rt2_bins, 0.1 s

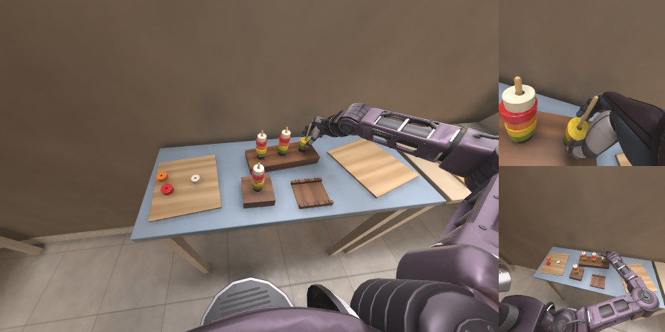R 547 -320 947, 12 33 -94, 95 -33 1, 39, tips 13 13 105, 20 65 106, 5 65 105, -8 35 49, -18 34 45. Base. Camera 127 -19 1352, 64 -13 -76, -20 -98 0

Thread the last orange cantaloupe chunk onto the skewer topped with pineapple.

0 128 128 128 128 128 128 128 128 128 128 128 128 128 128 128 128 128 128 129 128 128 129 128 128 128
